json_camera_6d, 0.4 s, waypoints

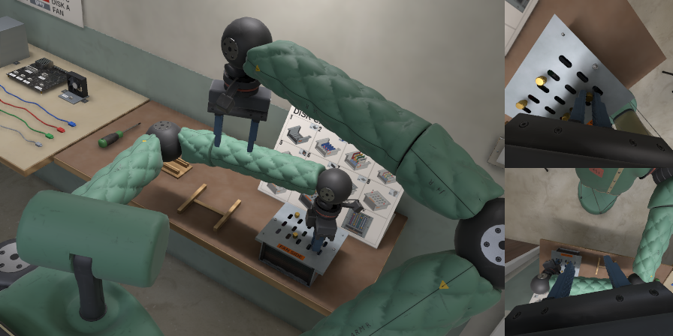R -36 -51 959, -13 78 61, -99 -16 0, 54. L 172 206 1307, -13 78 62, 0 62 -78, 13. Base. Camera 1034, 13 -78 -61
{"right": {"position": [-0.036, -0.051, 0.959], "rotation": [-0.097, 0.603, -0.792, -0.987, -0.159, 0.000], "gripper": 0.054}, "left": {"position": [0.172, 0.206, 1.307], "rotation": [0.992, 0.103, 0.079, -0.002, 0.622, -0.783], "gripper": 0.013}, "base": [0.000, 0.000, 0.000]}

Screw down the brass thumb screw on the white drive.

{"right": {"position": [-0.036, -0.051, 0.958], "rotation": [-0.097, 0.604, -0.791, -0.987, -0.160, -0.001], "gripper": 0.054}, "left": {"position": [0.173, 0.204, 1.306], "rotation": [0.986, 0.168, -0.003, -0.106, 0.607, -0.788], "gripper": 0.000}, "base": [0.000, 0.000, 0.000]}
